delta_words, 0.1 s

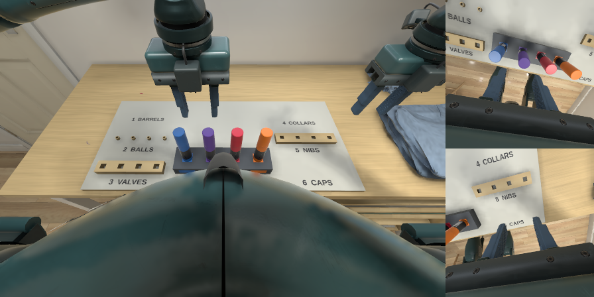R 319 262 272, 0 100 0, 100 0 0, 46. L -45 237 242, 1 100 1, 100 -1 1, 46. Base. Head 0 57. Camera 476, 0 84 54, 100 0 0

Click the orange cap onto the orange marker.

R tipaway 0 L left 57 down 1 near 1 tipaway 0 B500500500
